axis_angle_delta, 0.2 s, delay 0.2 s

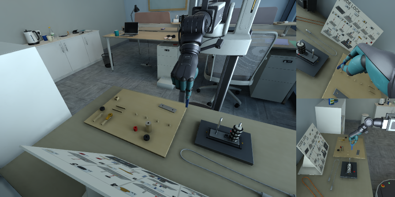R 656 17 164, 0 8 -100, 100 -1 0, 0, tips 16 41 122, 16 61 122, 7 33 71, -8 29 64, -17 31 56. Base. Camera 1068 87 443, -70 -40 -59, -46 89 -6

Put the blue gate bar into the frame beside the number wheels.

position: 1.0 11.9 1.3; rotation: 0.94 -0.20 0.28 0.5; thumb: 0.2 1.2 -0.5; index: 0.2 -1.2 -0.3; middle: 0.0 0.0 -0.1; ring: 0.0 0.0 -0.1; little: 0.0 0.0 0.0
base: 0.0 0.0 0.0
